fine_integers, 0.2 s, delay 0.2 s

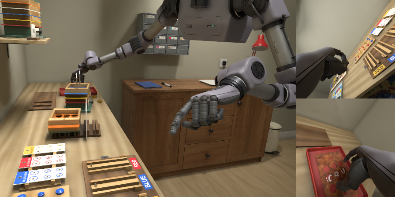R 323 -819 55, 1 -2 -100, 37 -93 2, 42, tips 15 8 124, 24 85 126, 5 44 74, -11 40 66, -27 38 59. L 472 388 185, 43 30 -85, -90 25 -36, 0, tips 32 -78 94, 26 -110 121, 5 -40 64, -11 -38 59, -27 -36 54. Base. Camera 851 703 396, -57 -78 -26, -81 58 5
32281,-81940,5540,30618,5927,133,4150,1545,757,12430,2391,8456,12550,500,4358,7421,-1129,3987,6562,-2707,3772,5909,47167,38750,18513,-16449,20085,-555,0,3237,-7822,9403,2646,-11012,12117,500,-4012,6420,-1124,-3767,5894,-2680,-3598,5437,0,0,0

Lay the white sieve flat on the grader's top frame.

32140,-81957,5540,30620,5928,132,4135,1527,754,12431,2356,8479,12549,500,4360,7433,-1154,3998,6490,-2721,3753,5896,47169,38753,18515,-16449,20082,-558,0,3233,-7816,9400,2667,-10961,12096,500,-3993,6500,-1084,-3773,5885,-2694,-3597,5429,-4,-3,0
